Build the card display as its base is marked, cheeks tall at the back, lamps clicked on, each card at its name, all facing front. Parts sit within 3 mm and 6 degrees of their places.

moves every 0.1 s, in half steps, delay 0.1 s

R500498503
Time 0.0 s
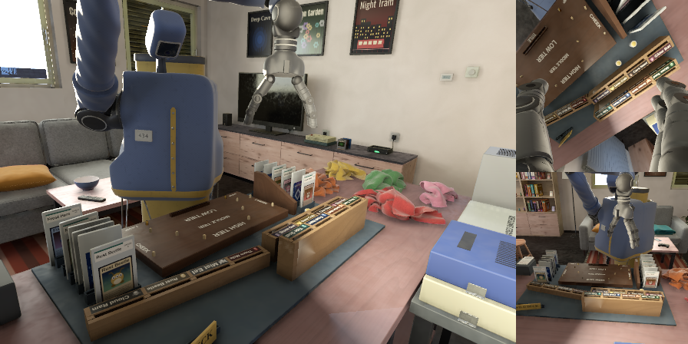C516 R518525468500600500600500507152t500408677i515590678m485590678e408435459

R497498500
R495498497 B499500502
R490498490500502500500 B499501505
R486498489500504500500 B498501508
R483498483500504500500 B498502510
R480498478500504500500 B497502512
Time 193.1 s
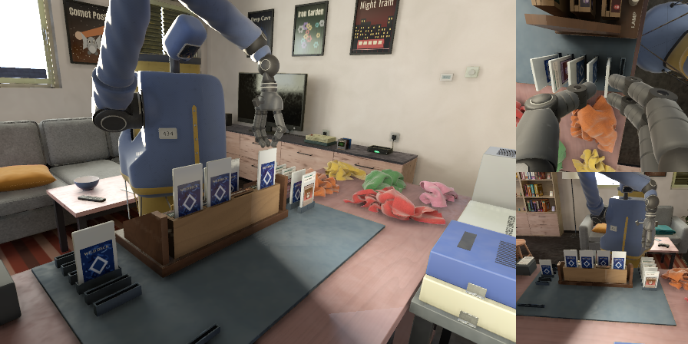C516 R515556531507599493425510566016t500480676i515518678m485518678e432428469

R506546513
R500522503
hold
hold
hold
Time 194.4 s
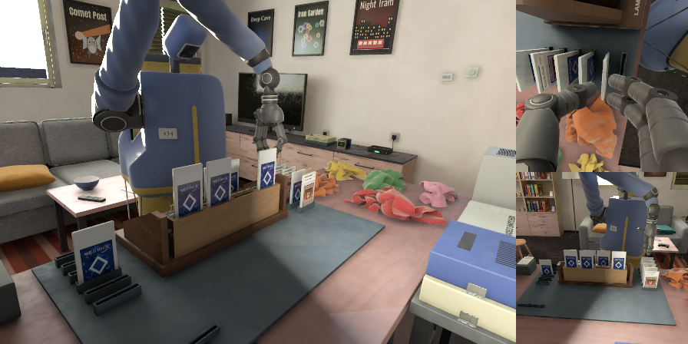C516 R516563532508599494425510566016t500480676i515518678m485518678e436432468

R500532500497498500500e517510502
R501542502e523520497
R503540503t500504500i500496500m500495500e522522492
R501534502t500505500i500495500m500494500e519520492
R498526501i500495500m500494500e514514491
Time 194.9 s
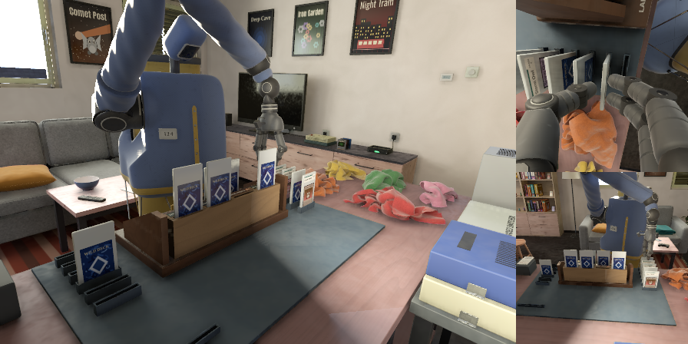C516 R516572532508599493425511565010t500483676i515516678m485515679e442436468

R500514503t500505500i500495500m500494500
R500504503t500505500i500495500m500494500
Rt500499500i500498500m500499499
Rt500506497i500495498m500494497
Rt500513494i500491496m500490495
Rt500518491i500487494m500486494
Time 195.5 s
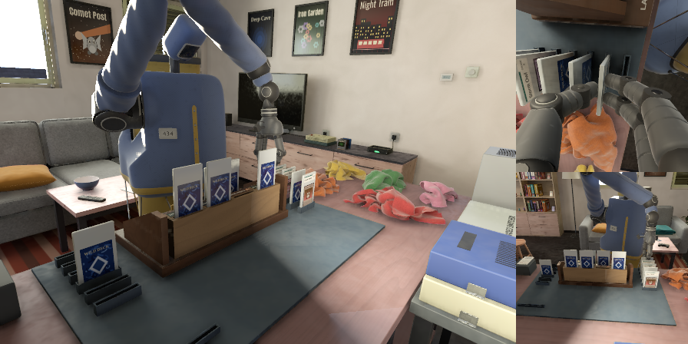C516 R516574532508599493425511565004t500485677i515512678m485511678e443437467

R498494501t500517492
R498476501t500517492m500486494
R500452500
R501424502
R500404503e448454512
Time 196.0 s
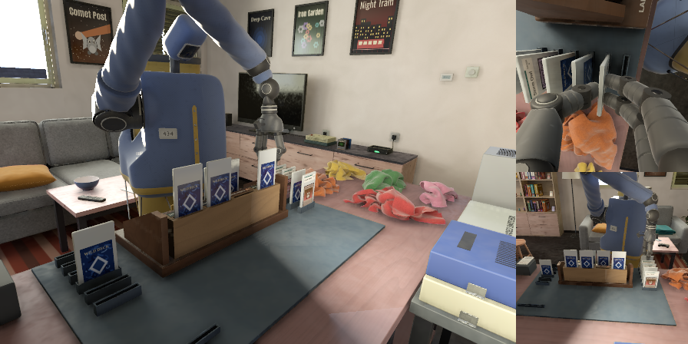C516 R516568532508599493425511565002t500487676i515511678m485511678e438433468

R500384503e437446520
R496370498e428444520
R485368484e418448510
R469380466501500502500e406454499
R446412436503500503500e397472475
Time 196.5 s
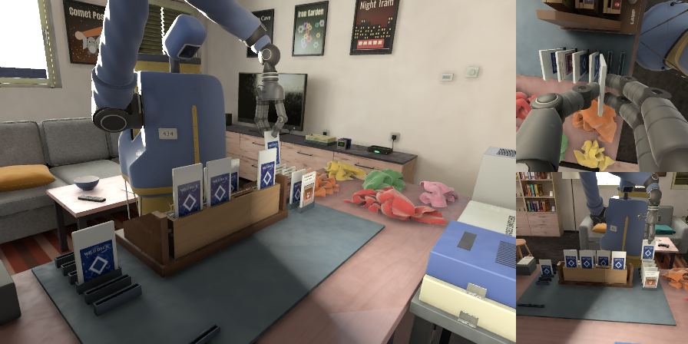C516 R513534528508599493425511565001t500487676i515511678m485511678e418419471

R426446416504500505500e390488453
R415472402
R414484397501500504500
R413490398502500506500
R413490398502500506500e389512459
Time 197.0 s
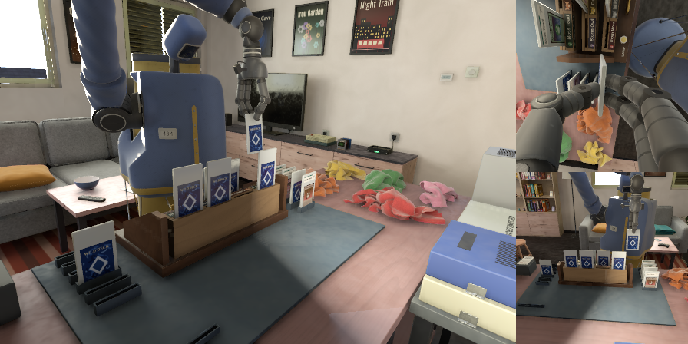C516 R494526506506600495424508565001t500487676i515511678m485511678e388419457

R414490397502500506500e387510468
R413490398502500506500e390512476
R414490397
R413490396499500506500
R413490398501500507500e406516492
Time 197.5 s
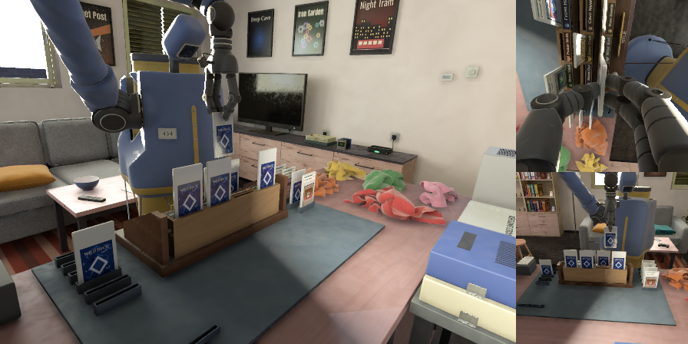C516 R469523476503600499424503565001t500487676i515511678m485511678e358423450

R414490397501500507500e411514498
R414490397501500507500e413516501
R414494397e421512507
R418516402501500504500e430502521
R427544413499500506500e445508508
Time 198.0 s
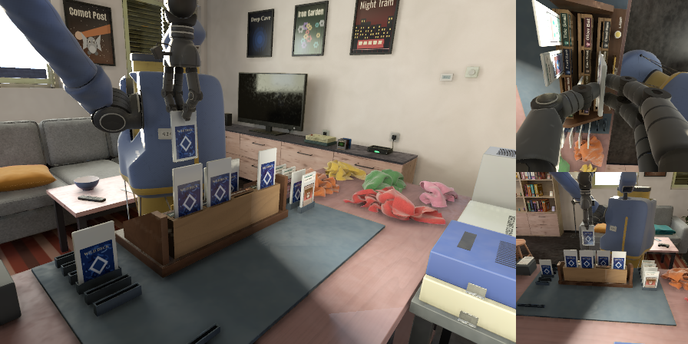C516 R448522452499600501424499565001t500487676i515511678m485511678e336427451

R449584441e470532476
R474614467498500504500t500515493i500487494e491550448
R490622488e506552444
R499606498e509546451
R501576504e507536464
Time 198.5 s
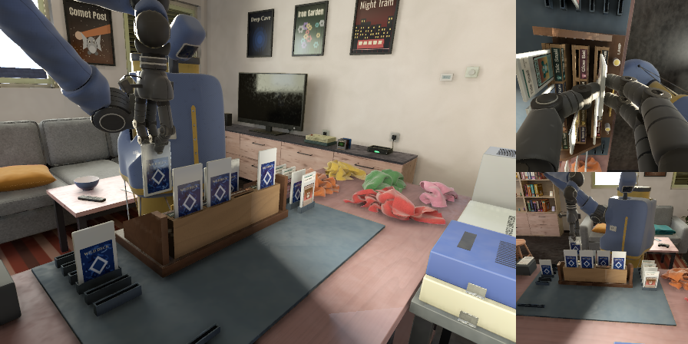C516 R439549440496600502424496565001t500487676i515511678m485511678e334437441

R501548504e503526475
R501522504e499514486
Re495508494
hold
R500498503
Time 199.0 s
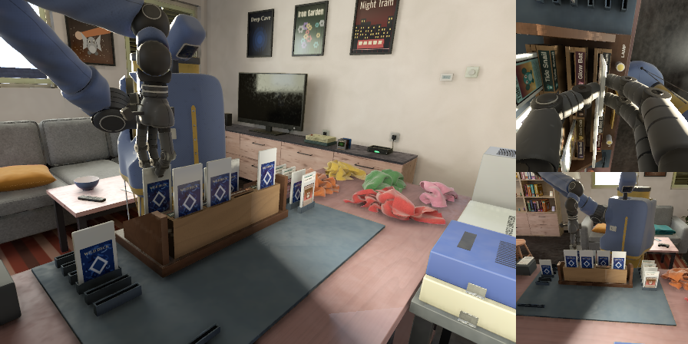C516 R439556440497600501424497565001t500487676i515511678m485511678e335440438

hold
hold
hold
R503496503
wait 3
R503500503
R504504502
R504508502500502500500
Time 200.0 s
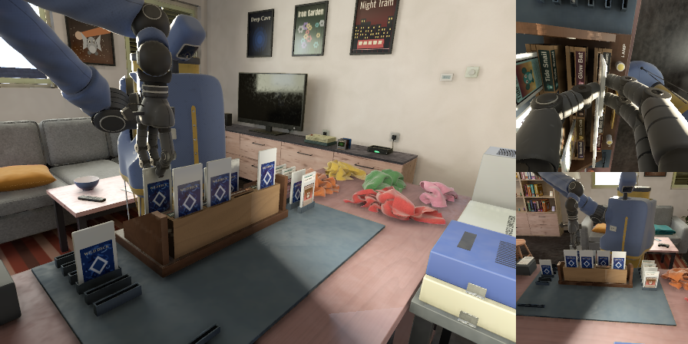C516 R439556440497600501424497565001t500487676i515511678m485511678e335440438

R503510500
R501510502
R501508502
R503508503
R501508504
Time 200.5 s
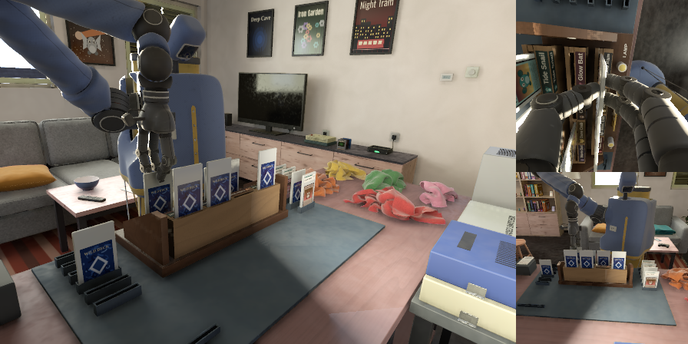C516 R439559440497600502425497566001t500487676i515511678m485511678e336442436

R500510503
R500510503
R501510502
R501508502
R500508503e496504495
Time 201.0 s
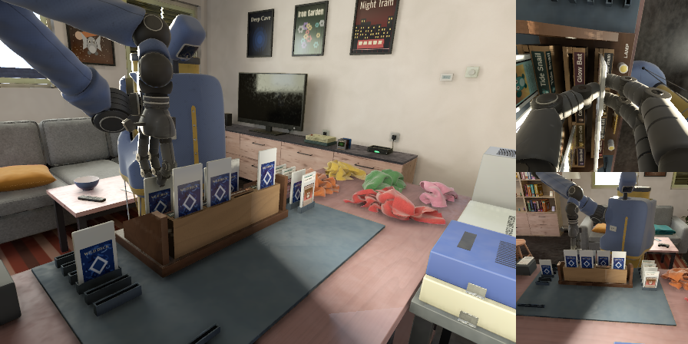C516 R439562440497600502425496566001t500487676i515511678m485511678e337444435

R501506504e497502497
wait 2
Rt500514494i500486494m500485494
hold
Rt500507497i500493497m500493497
Rt500501500i500500501m500500499
Rt500499500i500502500m500502500
R501498502500500500500t500497500i500503500m500503500
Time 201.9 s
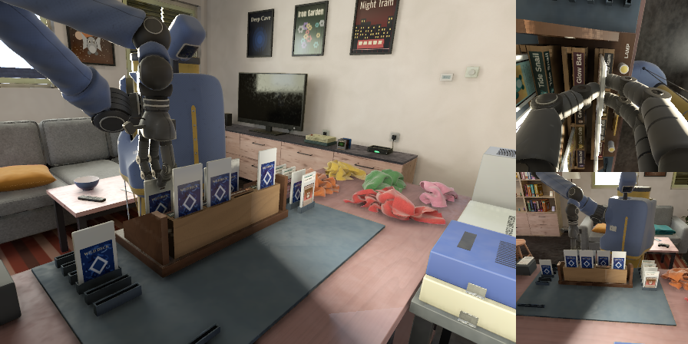C516 R439563440497600502425497566003t500487676i515513679m485512678e337444435

Rt500496500i500503499m500503500
Rt500493500i500507500m500507500
Rt500495500i500506500m500506500
Ri500504500
hold
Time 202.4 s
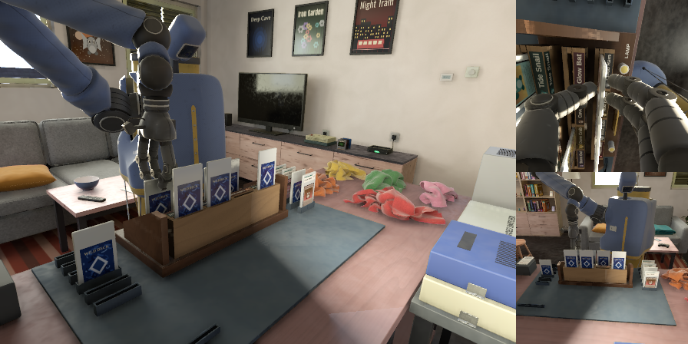C516 R439563440497600502425497566017t500480676i515519678m485519678e337444434

hold
Rt500499501
hold
hold
hold
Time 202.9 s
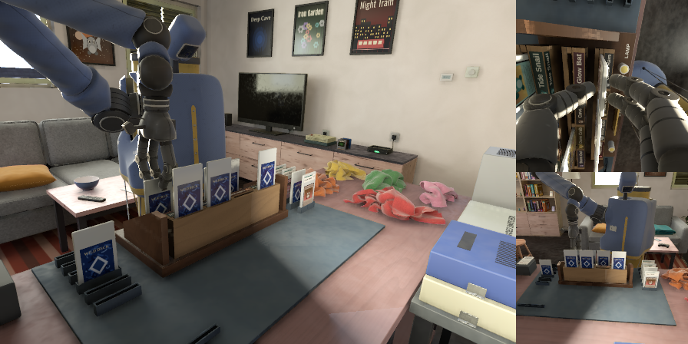C516 R439563440497600502425497566019t500478677i515520678m485520678e337444435

hold
hold
hold
hold
R501480504
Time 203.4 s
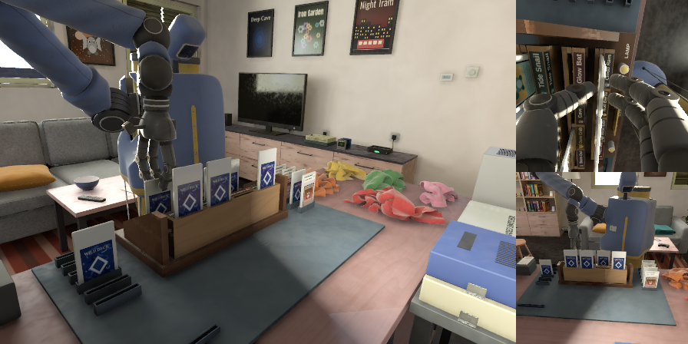C516 R439563440497600502425497566019t500478677i515520678m485520678e337444435

R500458503t500501500m500499500
R500436500t500505498i500497499m500496499
R498426494t500501500i500499500m500499500e478472530
R490424469t500501500i500499500m500499500e472474533
R478434441499500498500e466486525
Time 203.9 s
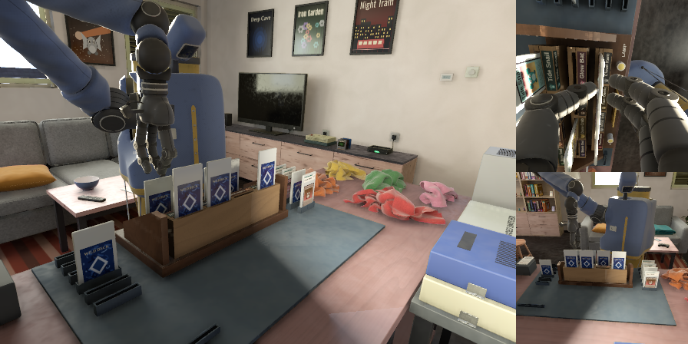C516 R439550439497600502425497566015t500481676i515519678m485518678e332438441

R467466411e462506507
R458494395499500498500e465520495
R456514386497500500500e471528487
R456516386496500498500e476528486
R457524390e481530482
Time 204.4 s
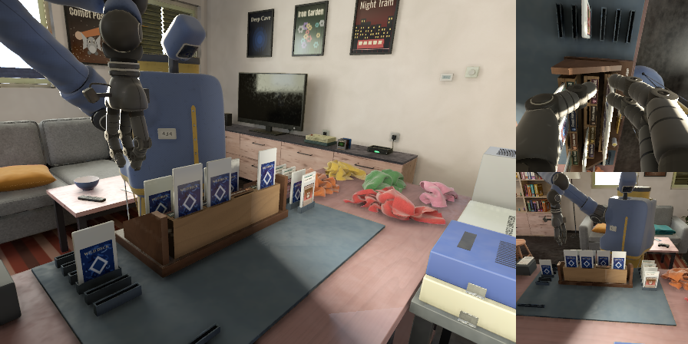C516 R429546413499600502424498566015t500481677i515519678m485518678e324442441

R461536398494500499500e487534477
R471554423e490538472
R481566451e493540469
R492560478497500500500e495532475
R498542494
